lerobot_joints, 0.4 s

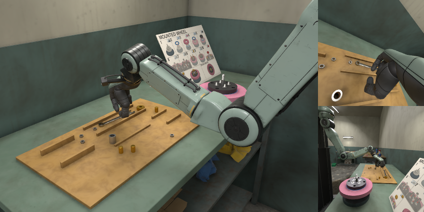R joints -19 21 92 -17 -79 25, 690 168 66, 2 -1 -100, 99 -14 2, 12, tips 22 35 128, 24 78 131, 8 53 89, -13 48 79. Torso joints 693. Base. Camera -116 556 493, 75 -52 -41, -57 -83 0
{"j1.pos": -19.2, "j2.pos": 21.0, "j3.pos": 92.4, "j4.pos": -17.0, "j5.pos": -78.9, "j6.pos": 25.0, "grip.pos": 10, "thumb_x.pos": 22.1, "thumb_y.pos": 34.8, "thumb_z.pos": 128.4, "index_x.pos": 23.6, "index_y.pos": 78.5, "index_z.pos": 130.5, "middle_x.pos": 8.1, "middle_y.pos": 52.6, "middle_z.pos": 89.2, "ring_x.pos": -13.4, "ring_y.pos": 48.4, "ring_z.pos": 79.5, "t1.pos": 693.4, "forward.pos": 0.0, "left.pos": 0.0, "turn_left.pos": 0.0}

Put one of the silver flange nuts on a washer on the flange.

{"j1.pos": -22.8, "j2.pos": 25.3, "j3.pos": 82.8, "j4.pos": -9.3, "j5.pos": -70.6, "j6.pos": 14.2, "grip.pos": 10, "thumb_x.pos": 22.2, "thumb_y.pos": 34.6, "thumb_z.pos": 128.4, "index_x.pos": 22.8, "index_y.pos": 78.2, "index_z.pos": 129.8, "middle_x.pos": 8.1, "middle_y.pos": 52.7, "middle_z.pos": 88.8, "ring_x.pos": -13.4, "ring_y.pos": 48.4, "ring_z.pos": 79.6, "t1.pos": 693.4, "forward.pos": 0.0, "left.pos": 0.0, "turn_left.pos": 0.0}
